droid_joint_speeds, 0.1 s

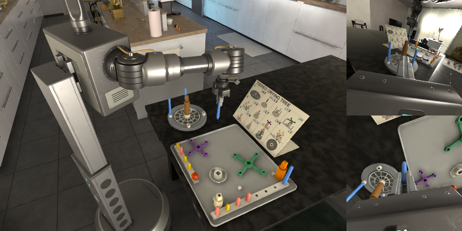R joints 85 29 -107 76 -70 0 -17, 583 -280 1014, 0 0 -100, -43 -91 0, 12. L joints 15 38 -30 73 -49 44 12, 482 208 988, 30 -95 0, -95 -30 0, 0. Torso joints 934. Base. Camera -272 -827 1753, 52 57 -64, 71 -70 -5

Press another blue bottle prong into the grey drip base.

[-0.07, -0.63, 0.02, -0.62, -0.03, 0.10, 0.04, 1.00, 0.00, 0.00, 0.00, 0.00, 0.00, 0.00, 0.00, 1.00, 0.000, 0.000, 0.000, 0.00]
